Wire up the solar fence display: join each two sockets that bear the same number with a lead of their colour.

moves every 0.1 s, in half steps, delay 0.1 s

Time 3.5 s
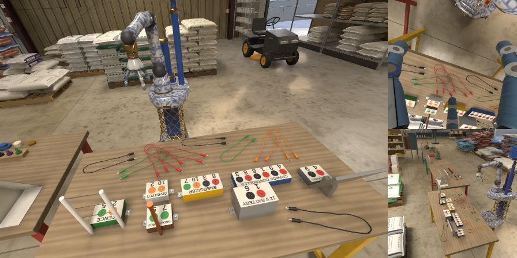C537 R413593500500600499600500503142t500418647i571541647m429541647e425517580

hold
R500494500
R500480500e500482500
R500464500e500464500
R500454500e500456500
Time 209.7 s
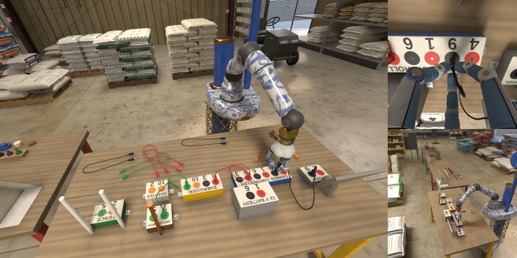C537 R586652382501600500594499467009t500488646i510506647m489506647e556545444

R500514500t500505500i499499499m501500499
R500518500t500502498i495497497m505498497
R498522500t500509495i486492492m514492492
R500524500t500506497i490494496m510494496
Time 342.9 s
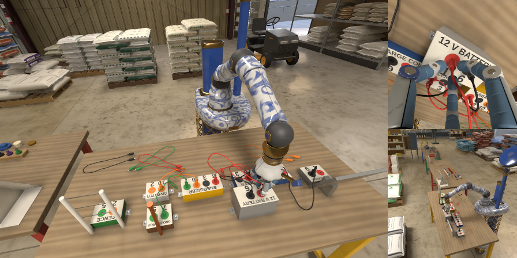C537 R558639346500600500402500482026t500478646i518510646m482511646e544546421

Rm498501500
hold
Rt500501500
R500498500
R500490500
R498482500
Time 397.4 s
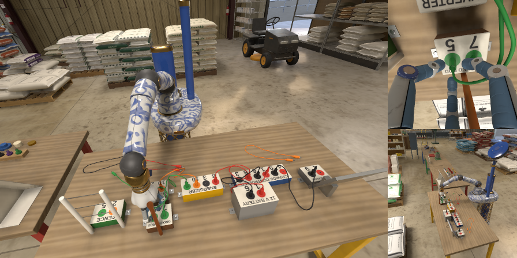C537 R452654334502600495589496454031t500478647i522513647m481511646e453557411

R500464500i499499500
R498452502i499499500
R490450512500500502500i498499500
R478458524503500504500
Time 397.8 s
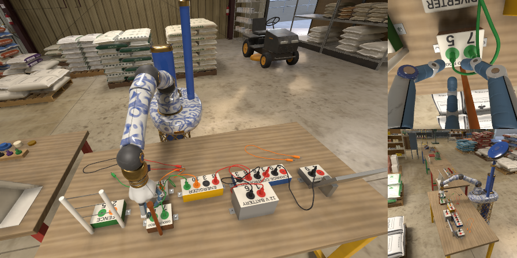C537 R452645334501600495589496454030t500478647i521512647m481511646e453553412

R459476546505502505500
R442496563508502509500
R430510575511502514500
R425520584514502520500
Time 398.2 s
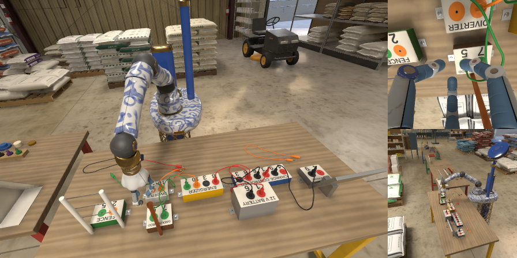C537 R442642345496600498588503453029t500478647i520512647m481511646e451544417

R423522586518504525500e516482511
R421522584521504531500
R421524584524504534500
R421524584524504534500
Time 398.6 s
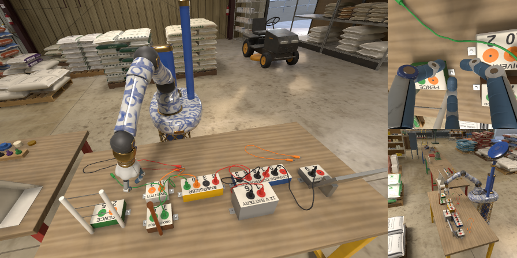C537 R424647363477597511584525453029t500478647i520511647m481511646e453539421

R423524586525504538500
R423526586525504542500
R425526582528504544500
R426528579528504546500
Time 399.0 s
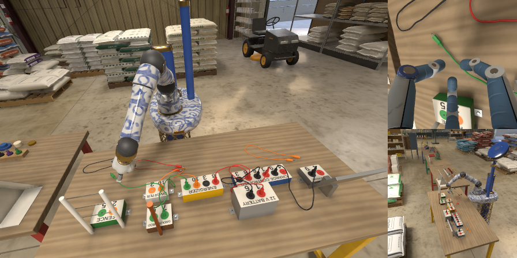C537 R407651382453584528572555457029t500478647i520511647m481511646e459542419

R438532565525504542500
R453536548520502535500
R471540529512502522500
R488538514506500511500
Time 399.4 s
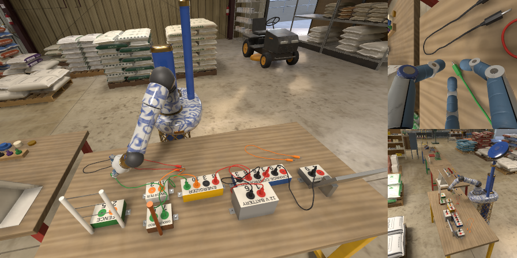C537 R394658395434562542553578467029t500478647i520511647m481511646e467555412

R497530505
R500520500
R500510500
hold
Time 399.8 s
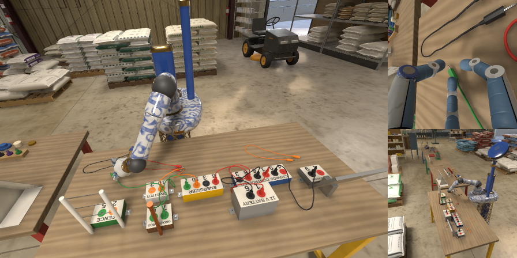C537 R393663396432560543550580468029t500478647i520511647m481511646e468563409

R500500500
hold
R498500498500502500500
R488506488500510498500
R476512476500518498500
R471518472500522500500
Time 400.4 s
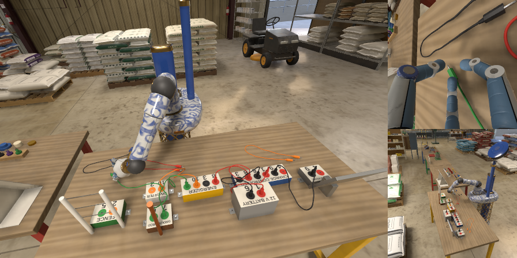C537 R392664395434560545550580466029t500478647i520511647m481511646e466564408

R476522478500518500500
R486522490
R492520499
R496512503498500500500
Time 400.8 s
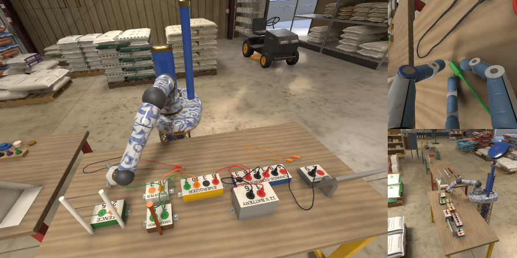C537 R388668391440560553546580461029t500478647i520511647m481511646e457573405

R498506502m500502501
hold
Ri500504501m500504502
Rt500503500i498502501m501503502
R498504502t500508500i493499501m506499501
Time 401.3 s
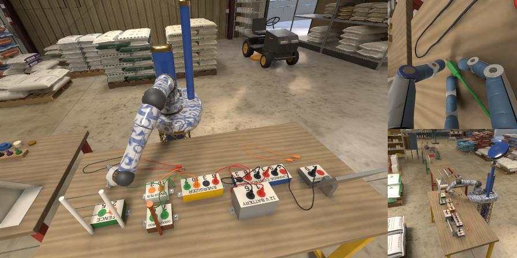C537 R387670391440561552546580460026t500478647i519508646m482508646e457574405

R498506502t500505500i497501500m503501500
Rt500504498i494499498m506499498
R500506502t500507497i490497496m510497496
Rt500508496i489496495m511496495
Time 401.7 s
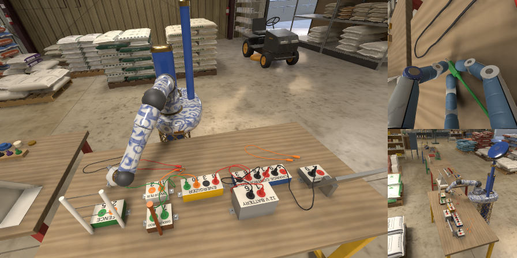C537 R387670391440561552545580460015t500484646i515505645m486505645e457574405

hold
Rt500503499m510498496
Ri490499496
hold
R500500500
R500492500m510499496
R500484500
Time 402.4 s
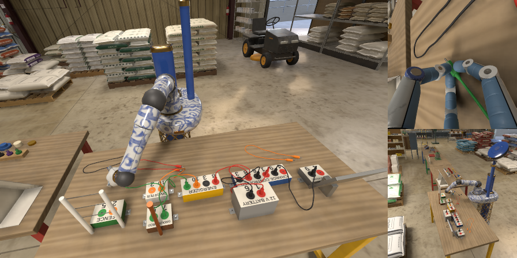C537 R387671391440560552545580460008t500489644i513503645m488503645e457574405

R500474500
R500470500
R500466500i491498496
R500466500
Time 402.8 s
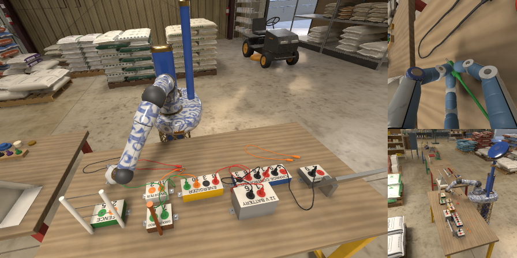C537 R387666391440561552546580460007t500491644i512504645m488504645e457570406

R500478500
hold
hold
hold
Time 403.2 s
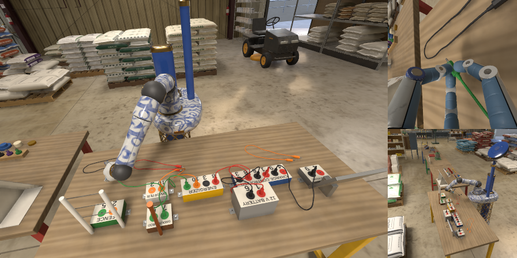C537 R387661391440561552546580460007t500491644i513504645m488504645e458567407

R500490500
R501476496495500497500
R503456483485502486500e491446518
R503438469474502476500
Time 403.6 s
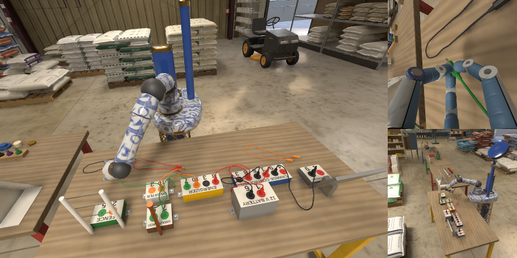C537 R387658390441563550547577458007t500491644i513504645m488504645e457564408

R506428450459502464500
R508430438447504452500
R508446430442506447500
R509464423440506443500
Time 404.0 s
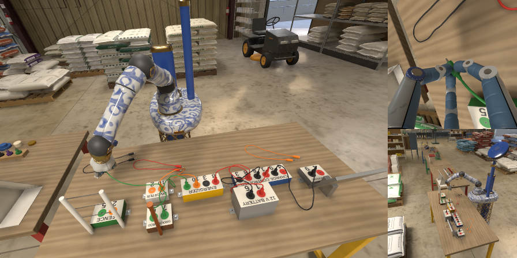C537 R390645378465590527564544437007t500491644i513504645m488504645e448544417

R509482421439504441500
R509492419439504441500i490498496
R510492413442506443500
R511488411446506444500
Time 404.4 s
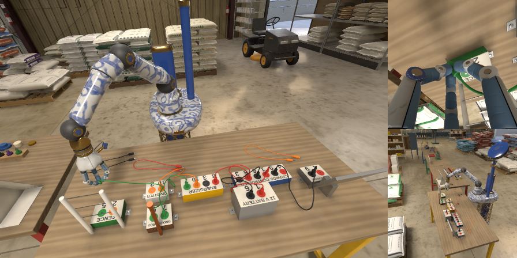C537 R393641360505599486568487428007t500491644i513504645m488504645e427537428

R508490417453504453500
R506498430463504464500
R506516452476502476500
R504534473485502486500
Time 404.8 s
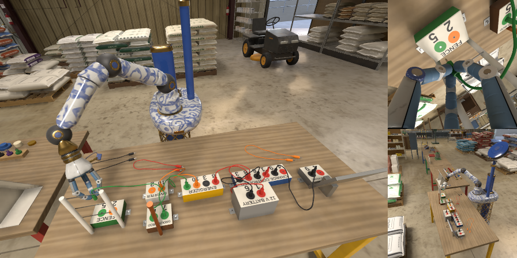C537 R396640343532585459556448436007t500491644i512504645m488504645e410545432

R502544489493500493500
R502544498497500496500
R500534500
R500522500
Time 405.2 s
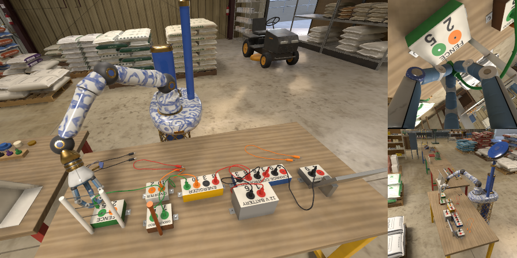C537 R397649341536582455553443438007t500491644i512504645m488504645e404553431

hold
hold
hold
R498506500500500498500
R498514500
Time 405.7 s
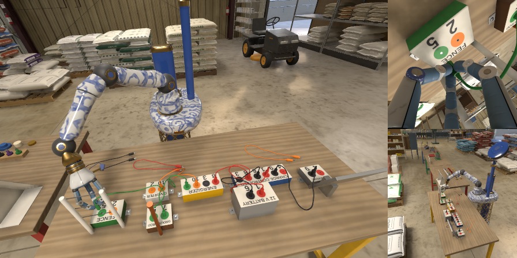C537 R397651341536582455553442438007t500491644i512504645m488504645e404555431

R498518500499500496500
R498516502
R498512502502500498500
R500510500
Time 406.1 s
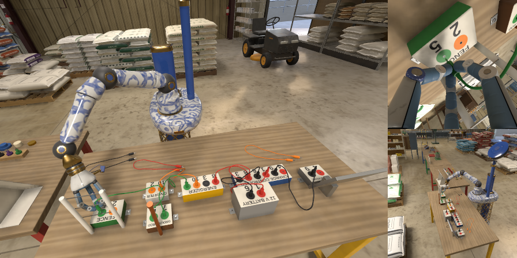C537 R396654341538581455552441438007t500491644i512504645m488504645e402558430

R502510500
R500510500
R500506500
hold
